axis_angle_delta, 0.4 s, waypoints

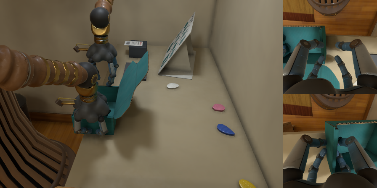R 458 -240 31, 2 28 -96, 74 65 20, 27, tips 0 -25 173, 21 1 173, 1 22 173, -25 -2 173. L 469 15 103, 0 -3 -100, -67 74 -3, 59, tips 0 39 179, 39 0 178, 1 -39 179, -39 0 179. Base. Camera 601 -1043 689, 4 85 -53, 100 -2 3

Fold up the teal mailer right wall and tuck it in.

right position: 0.0 -0.2 0.0; rotation: 0.99 0.00 0.15 2.7; gripper: 0.9; thumb: 0.0 0.5 -0.3; index: -1.0 -0.7 -0.6; middle: -0.5 -0.9 -0.5; ring: 1.2 0.6 -0.6
left position: 0.0 0.1 -1.5; rotation: 1.00 -0.01 0.05 2.1; gripper: 7.7; thumb: 0.0 0.1 0.0; index: 0.7 -0.2 0.3; middle: 0.3 -1.8 0.6; ring: -0.1 0.0 0.0
base: 0.0 0.0 0.0
